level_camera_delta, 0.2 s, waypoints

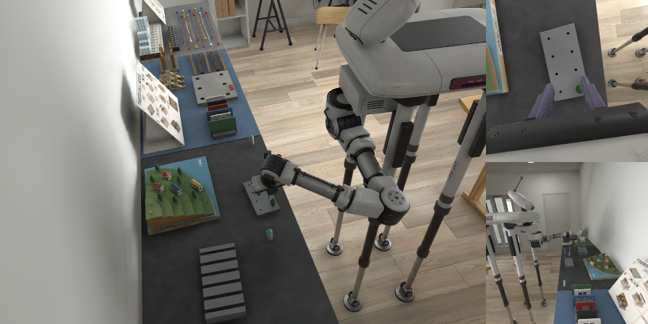R 4 981 904, -13 90 41, 96 0 29, 46. Base. Camera 1084, -5 68 73, 100 8 0

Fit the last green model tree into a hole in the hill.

R523511489499508499500 B500500500
